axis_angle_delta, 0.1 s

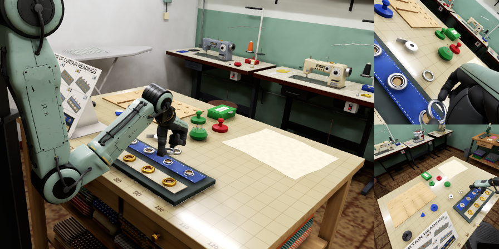R 289 391 66, 1 0 -100, 25 97 0, 22, tips 22 28 129, 23 84 130, 8 54 78, -14 51 69. Base. Camera 540 -622 595, -18 91 -37, 97 22 7

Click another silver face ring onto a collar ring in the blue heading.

position: 0.1 -0.1 -2.3; rotation: 0.97 -0.26 -0.02 0.1; gripper: 0.7; thumb: 0.1 1.4 -0.5; index: 0.2 -1.4 -0.5; middle: 0.0 -0.1 0.0; ring: 0.0 0.0 0.1
base: 0.0 0.0 0.0
